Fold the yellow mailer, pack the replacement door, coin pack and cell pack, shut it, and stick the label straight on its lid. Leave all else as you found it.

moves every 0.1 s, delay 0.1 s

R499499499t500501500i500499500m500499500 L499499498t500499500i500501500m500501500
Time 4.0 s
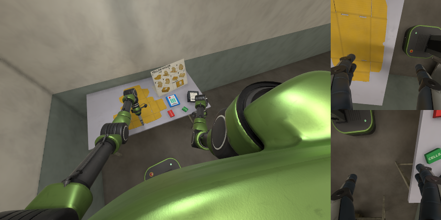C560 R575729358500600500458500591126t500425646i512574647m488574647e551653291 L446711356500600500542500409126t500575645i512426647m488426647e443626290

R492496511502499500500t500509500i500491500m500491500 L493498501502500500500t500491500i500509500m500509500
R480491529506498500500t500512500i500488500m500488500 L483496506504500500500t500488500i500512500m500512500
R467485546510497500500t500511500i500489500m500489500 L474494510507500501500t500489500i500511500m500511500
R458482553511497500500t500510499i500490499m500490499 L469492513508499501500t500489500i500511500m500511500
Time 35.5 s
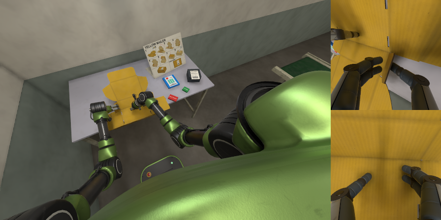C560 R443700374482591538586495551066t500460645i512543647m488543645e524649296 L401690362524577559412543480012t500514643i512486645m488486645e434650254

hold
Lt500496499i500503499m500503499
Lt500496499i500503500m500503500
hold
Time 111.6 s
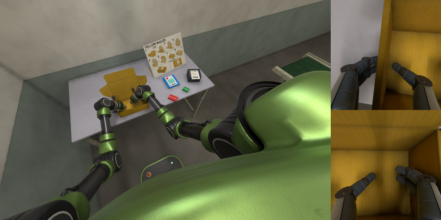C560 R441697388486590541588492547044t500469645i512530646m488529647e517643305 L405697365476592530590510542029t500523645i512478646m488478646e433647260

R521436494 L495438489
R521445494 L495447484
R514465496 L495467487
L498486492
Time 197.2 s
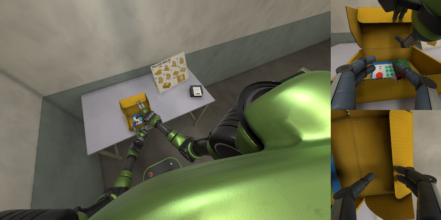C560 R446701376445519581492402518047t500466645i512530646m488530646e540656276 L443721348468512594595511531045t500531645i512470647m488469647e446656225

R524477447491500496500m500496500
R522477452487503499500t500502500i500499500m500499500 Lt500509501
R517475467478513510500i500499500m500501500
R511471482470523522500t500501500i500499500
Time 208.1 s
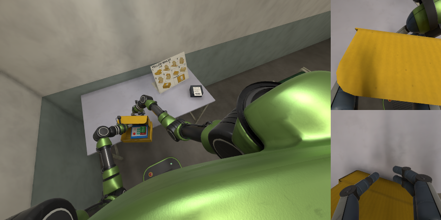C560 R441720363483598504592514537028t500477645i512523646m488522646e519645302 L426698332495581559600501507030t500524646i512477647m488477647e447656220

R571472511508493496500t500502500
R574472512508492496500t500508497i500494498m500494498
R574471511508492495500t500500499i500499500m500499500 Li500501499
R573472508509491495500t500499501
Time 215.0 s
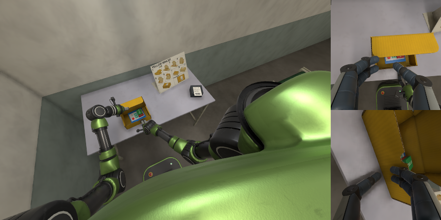C560 R449733348452560564492424564020t500481645i512518646m488518647e538655275 L423673351485588546595500531030t500524646i512477647m488477647e440654240

L509504572497492498500
L507505572497492499500
L507508572497492499500
L507513568498493499500
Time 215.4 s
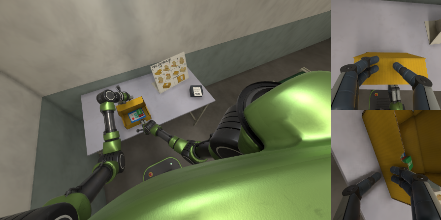C560 R449733348452560564492424564020t500481645i512518646m488518647e539655274 L425674374482590540591500540030t500524646i512477647m488477647e438647260

L505529552499495499500
L504544531
L506542504500498500500
L510530484
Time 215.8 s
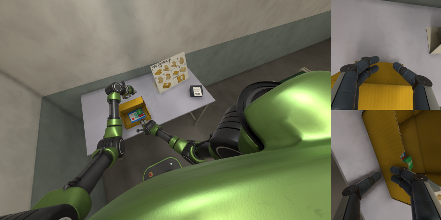C560 R449733348452560564492424565020t500481645i512518646m488518647e538655274 L427684390481591537589500545030t500524646i512477647m488477647e437638275

L513520472
L514518470
L514522472
L512526475
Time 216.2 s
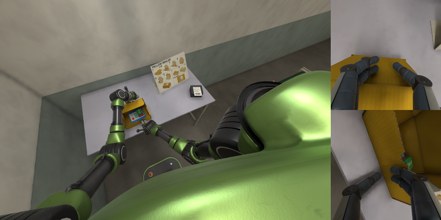C560 R449733348452560564492424564020t500481645i512518646m488518647e539656274 L432692382480591538589500546030t500524646i512477647m488477647e440644268

L511530478
L509533481
L506524487
Ri500501501
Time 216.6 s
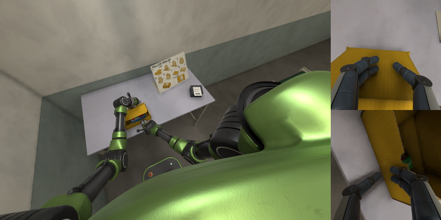C560 R449733348452560564492424564019t500481645i512517646m488518647e539656274 L434701377480591537589500546030t500524646i512477647m488477646e441647262

Ri500502501 L502505496
Lm500499501
hold
hold
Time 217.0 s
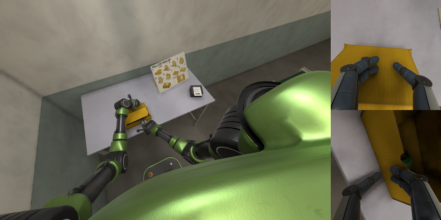C560 R449733348452560564492424564019t500481645i512517646m488518647e538655274 L435703376480591537589500546030t500524646i512477647m488478646e441647261

R505490482495508514500 Lm500498501
R510479466490516527500i500503501
R512466458485522538500i500501500
R508455465484525543500
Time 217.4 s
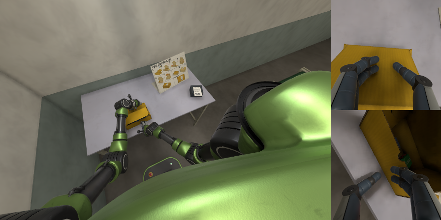C560 R451730342449556566511428569020t500481645i512519647m488518647e544656270 L435703375480591537589500546030t500524646i512477647m488477647e442647260

R502446477484526545500
R496441488484526545500i500499500
R490439501485525544500 Lm500499500
R484442514486524541500
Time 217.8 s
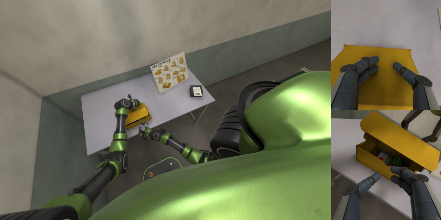C560 R450713335445543572559459570020t500481645i512518647m488518647e557655261 L435703376480591537589500546030t500524646i512477647m488477647e441647261

R477452531488521535500
R473465543490517528500 Lm500499500
R478484537494511518500 L500501498
R487500522 L501502496
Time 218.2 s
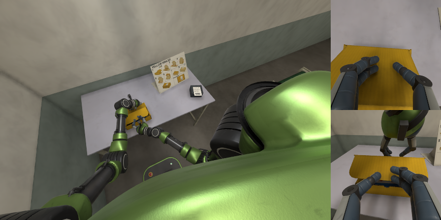C560 R442698347448532579583497555020t500481645i512518647m488518647e553656263 L435703376480591537589500546030t500524646i512477647m488477647e441647261

R496512508 L501503495
R499516501 L502503494
R500516501m500501500 L502503494500499500500
R499515501 L501503495
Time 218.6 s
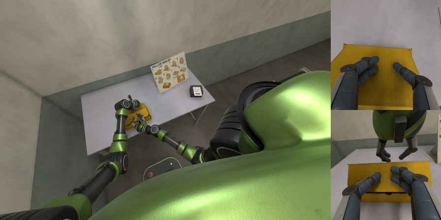C560 R441701349449531580584500554019t500481645i512518647m488517647e551656265 L435704375480591537589500546030t500524646i512477647m488477646e441648260

R498515503 L501503497
R497514504 L500503498
R496517506 L501503498
R496518508 L501503498
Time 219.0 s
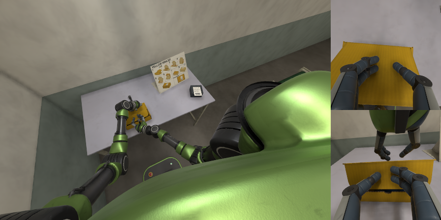C560 R441707350449531580584500554019t500481645i512518647m488517646e548656267 L435705374480591537588500547030t500524646i512477647m488477647e442648259

R497514506 L501502498
hold
Ri500502501
R499500501 Lm500501500
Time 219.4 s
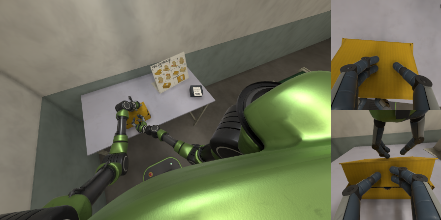C560 R440710352449531580584500554019t500481645i512516646m488518647e546656269 L436706374480591537588500547030t500524646i512477647m488476647e442648259

Ri500503501
hold
R499501501502499502500
R498504501506498505500i500504501
R498507502510498507500
R499508502511498508500
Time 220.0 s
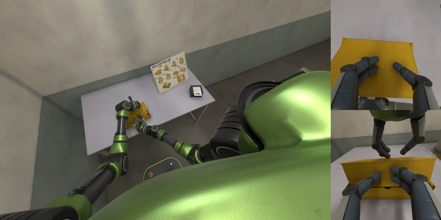C560 R440711352448529580584500554020t500481645i512517646m488518647e545656270 L436706374480591537588500547030t500524646i512477647m488477647e442648259

R500508502511499507500
R501509502509500506500i500502501
R501507501507501504500
Lm500501500
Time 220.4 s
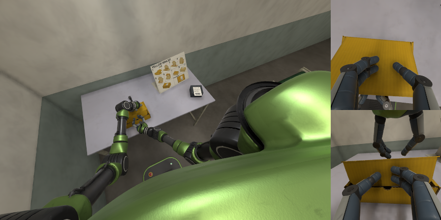C560 R439713353445515582583501556020t500481645i512519647m488518646e541656273 L436706373480591537588500547030t500524646i512477647m488477647e442648259

R500501500502500501500i500501501
hold
hold
hold
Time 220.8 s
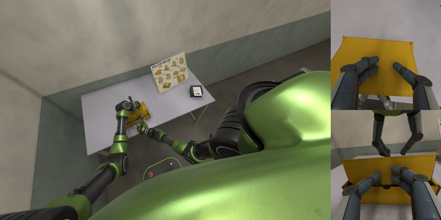C560 R440714353445511583583500555020t500481645i512519647m488518647e539656274 L436706373480591537588500547030t500524646i512477647m488477647e442648259

Ri500500501 L501503498
R499499500i500500501 L502507496
R498499500500501500500i500499500 L502511494
R500498499 L503514493
R511495492499500500500i500501500 L503514493
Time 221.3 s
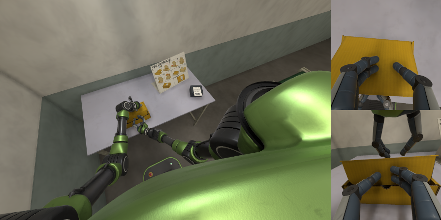C560 R440715353446511583584500555019t500481645i512517647m488518647e539656274 L436707373480590538588500547030t500524646i512477647m488477646e442649258

R523491486498498499500t500498500i500504501m500502500 L503513494
R531487490495496496500i500505501 L503510495
R532485498492493493500i500502500 L502506495m500499500
R531483508489492491500t500498500i500502500m500502500 L502505495
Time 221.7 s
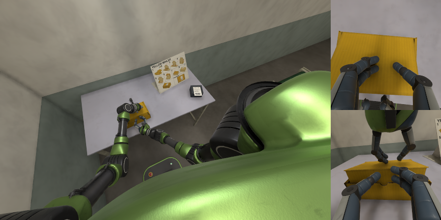C560 R446712349444515581582500557023t500479645i512520647m488520647e549656266 L437711371480591537588500547030t500524646i512477647m488478646e443649257

R534482515486489488500 L502506495
R538482520483488485500t500497500i500503500m500503500 L502506496
R543482523481486483500 L502507496m500499501
R544483523481487482500 L502507495
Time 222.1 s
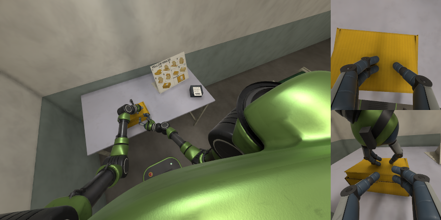C560 R456706354437533570574500567027t500477646i512522647m488522647e551656261 L437713370480591537588500547030t500524646i512477647m488478646e442649256

R535488517485490486500 L502510495m500499501
R521493510491495491500 L502513495
L502516495
L502516495
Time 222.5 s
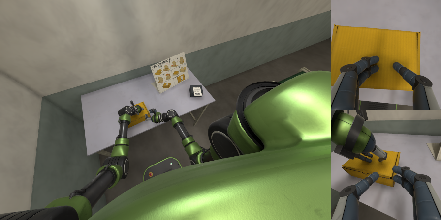C560 R467703359436552557567501574030t500476646i512523647m488523647e548656264 L438716369480591537588501547030t500524646i512477647m488477647e443650255

R500499499 L501512496
Lm500498501
Lm500498501
hold
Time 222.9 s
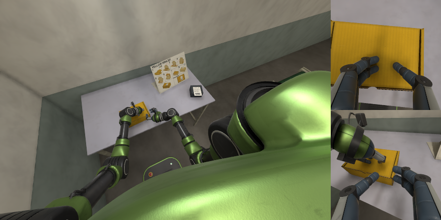C560 R467703360437553556567501574030t500476646i512523647m488523647e548656264 L438719369479590538588501547030t500524646i512477647m488478646e443650256

hold
hold
L502492497m500497503
R502500502501500499500 L502480497
R514504516506502495500 L501477498
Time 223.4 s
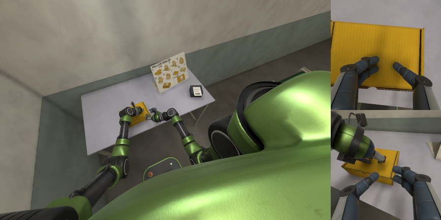C560 R467703360437553556567501574030t500476646i512523647m488523647e548656264 L438718368480591537588501547030t500524646i512477647m488477647e443650255

R529508532511505491500 Lm500501500
R541512544515506487500 L500492498m500502499
R548514549516507485500
R552514549516506484500
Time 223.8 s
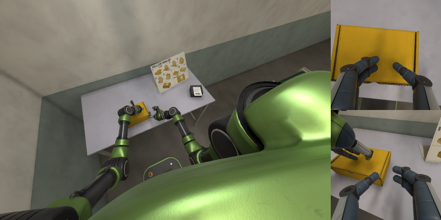C560 R476706370444552565569486571030t500476646i512523647m488523647e547656267 L438713368480591537588500547030t500524646i512477647m488476647e443650254

R555514547516506483500
R557512545515506482500
R559511541515505481500
R561510538514504480500
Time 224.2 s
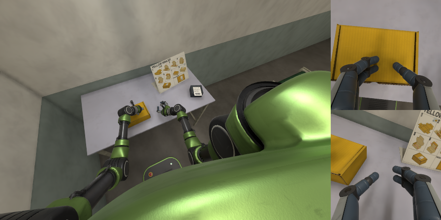C560 R491710384456548576569465563030t500476646i512523647m488523647e546656270 L438713368480591537588500547030t500524646i512477647m488477647e443650254

R563510536513504480500 L500499499
R564509533512503480500
R566509530510503479500
R568508527509502478500
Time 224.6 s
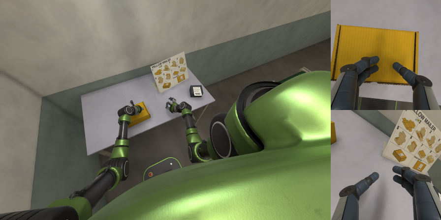C560 R514714398470543585560439552030t500476646i512523647m488523647e546656277 L438713368480591537588500547030t500524646i512477647m488477647e443650254

R569508524508502478500
R571508520507501477500
R571507517507501477500
R572507513505500477500
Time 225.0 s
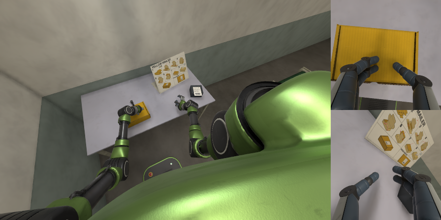C560 R534716406480541589546424546030t500476646i512523647m488523647e547655281 L438713368480591537588500547030t500524646i512477647m488477647e443650254

R573507510504499477500
R573507506502499477500
R574507503501498477500
R574507500500498477500
